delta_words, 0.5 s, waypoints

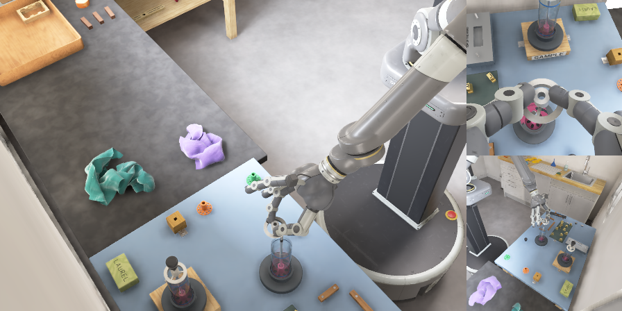R 37 1086 648, -66 71 -24, -37 -3 93, 13, tips 0 -22 175, 30 98 175, 0 14 177, -30 95 176. Base. Camera 2192, -5 79 62, 100 6 0

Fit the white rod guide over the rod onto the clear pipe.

R right 17 down 14 cw 2 close 13t500506498i500500500m500490496r500500500 B500500500
